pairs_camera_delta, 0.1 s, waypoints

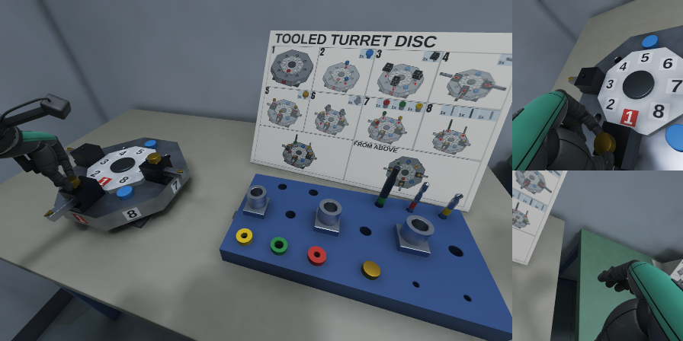R 476 -12 101, 4 76 65, 67 -50 55, 96, tips 15 -12 123, 21 106 124, 4 106 125, -13 107 122, -28 104 102. L -390 17 447, 4 76 65, 45 56 -69, 12, tips 16 -27 124, 16 -64 126, 7 -45 69, -10 -42 63, -22 -41 56. Base. Head 17 32. Camera 384, -5 -76 -65

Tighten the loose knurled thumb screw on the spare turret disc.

R: position x=+0 y=+0 z=+0 rotation rx=-0.1 ry=+0.0 rz=-0.1 | L: position x=+0 y=+0 z=+0 rotation rx=-0.1 ry=+0.3 rz=+0.3 grip=-12 thumb thumb_x=-8 thumb_y=-17 thumb_z=-3 index index_x=+8 index_y=+15 index_z=-4 middle middle_x=+0 middle_y=+0 middle_z=-2 ring ring_x=+0 ring_y=+0 ring_z=+0 little little_x=+1 little_y=+0 little_z=-1 | base forward=+0 left=+0 turn_left=+0.0 | head pan=-0.9 tilt=+0.1
